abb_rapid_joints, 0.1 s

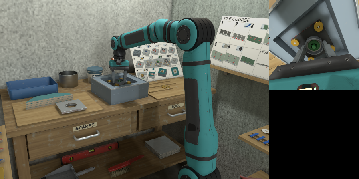R joints -3 7 100 0 73 20, 719 29 87, 0 0 -100, 30 95 0, 58. Camera -466 682 517, 79 -51 -34, -53 -85 3
MoveAbsJ [-2.6,6.9,99.5,-0.1,73.2,20.2], vmax, fine, tool0;
g_MoveTo 57.7;

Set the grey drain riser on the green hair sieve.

g_MoveTo 71.7;
